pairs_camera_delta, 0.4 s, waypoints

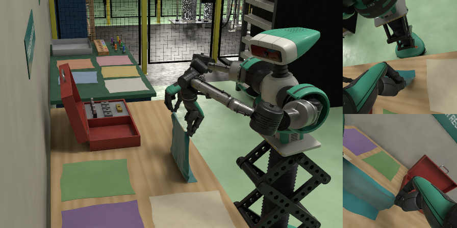R 8 -21 1810, -8 91 40, -96 3 -27, 0, tips 15 38 125, 17 50 125, 6 48 125, -10 43 56, -22 42 51. L 72 74 1607, -34 94 8, -62 -16 -77, 0, tips 15 -44 124, 24 -49 125, 6 -47 126, -10 -43 56, -22 -42 51. Base. Camera 951, 2 -91 -41

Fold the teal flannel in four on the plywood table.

R: position x=-35 y=+31 z=+5 rotation rx=-0.1 ry=+0.0 rz=+0.2 thumb thumb_x=+4 thumb_y=+32 thumb_z=-15 index index_x=+3 index_y=-14 index_z=-6 middle middle_x=-1 middle_y=-14 middle_z=-8 ring ring_x=+0 ring_y=+0 ring_z=+0 little little_x=+0 little_y=+0 little_z=+0 | L: position x=-35 y=+32 z=+4 rotation rx=-0.1 ry=+0.0 rz=+0.2 thumb thumb_x=+4 thumb_y=-33 thumb_z=-19 index index_x=-6 index_y=+17 index_z=-8 middle middle_x=-3 middle_y=+17 middle_z=-11 ring ring_x=+0 ring_y=+0 ring_z=+0 little little_x=+1 little_y=+1 little_z=+1 | base forward=+0 left=+0 turn_left=+0.0
